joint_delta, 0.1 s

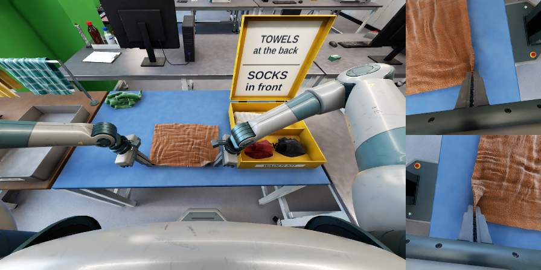R joints 89 31 -124 131 -122 49 19, 401 -65 23, 0 29 -96, 100 0 0, 3. L joints 86 65 -121 131 -108 50 -22, 401 266 23, 0 -29 -96, -100 0 0, 3. Torso joints 737. Base. Head 0 54. Camera 128 1 652, 58 0 -81, 0 -100 0

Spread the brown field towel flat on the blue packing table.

R501500500500502499499521 L500499500499502500499521 B500500500
